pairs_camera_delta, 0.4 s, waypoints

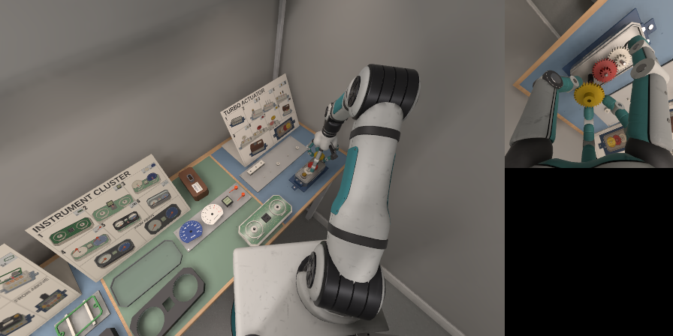R 312 -60 1019, 0 57 82, -68 -61 42, 46, tips 0 -30 147, 90 -29 145, 18 26 146, -19 25 146, -91 -30 145. Camera 1763, 0 -56 -83

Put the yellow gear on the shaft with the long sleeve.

position x=-2 y=+14 z=+3 rotation rx=-0.1 ry=+1.1 rz=+0.7 grip=-15 thumb thumb_x=+0 thumb_y=+9 thumb_z=-4 index index_x=+0 index_y=-1 index_z=+0 middle middle_x=-4 middle_y=-7 middle_z=-3 ring ring_x=+4 ring_y=-6 ring_z=-2 little little_x=+0 little_y=+0 little_z=+0
